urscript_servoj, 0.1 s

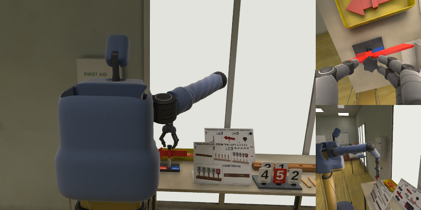R joints 103 40 -125 106 -62 2 -97, 731 -269 201, 0 0 -100, -34 -94 0, 48, tips 0 -36 176, 15 34 178, -15 35 178. Torso joints 841. Base. Camera -1218 -273 1040, 97 5 -25, 5 -100 1
servoj([1.7945, 0.7029, -2.1882, 1.8498, -1.0773, 0.0276, -1.6911])
rq_move(175)
set_thumb([0.000, -0.036, 0.176])
set_index([0.015, 0.034, 0.178])
set_middle([-0.015, 0.035, 0.178])
set_torso([0.841])
set_base([0.000, 0.000, 0.0000])

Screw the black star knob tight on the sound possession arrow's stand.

servoj([1.8188, 0.6909, -2.2304, 1.8568, -1.0433, 0.0385, -2.0841])
set_thumb([0.000, -0.035, 0.176])
set_torso([0.842])
set_base([0.000, 0.000, -0.0001])
